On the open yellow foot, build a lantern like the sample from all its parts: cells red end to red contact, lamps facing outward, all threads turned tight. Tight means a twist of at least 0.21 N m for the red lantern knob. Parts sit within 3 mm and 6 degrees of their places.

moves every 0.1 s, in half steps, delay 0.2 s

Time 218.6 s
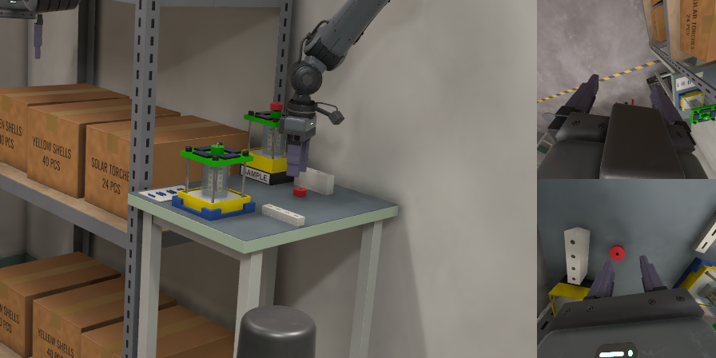C514 R526624746500600499470499405046e565501706 L367567731500600500597500525094e406522653

hold
hold
R500500500
hold
R499512498
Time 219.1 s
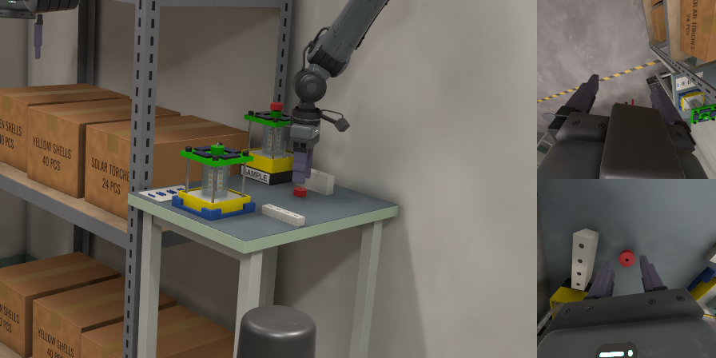C514 R529628748500600500474500403046e562503708 L367567731500600500597500525094e406522653

R499530498
R497540499
R498536501
R500522500
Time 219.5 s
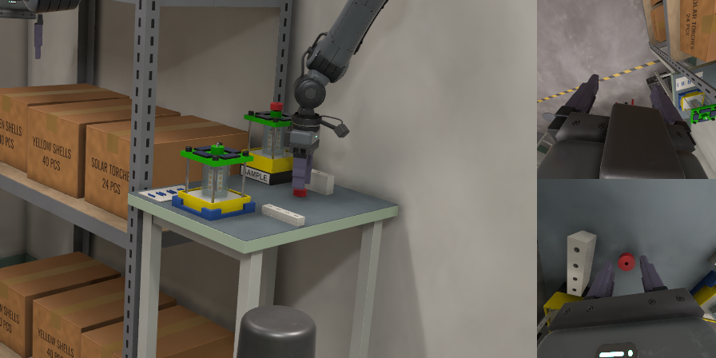C514 R529632748500600500474500403046e560504708 L367567731500600500597500525094e406522653

R502510499
hold
hold
R500498500500500500473
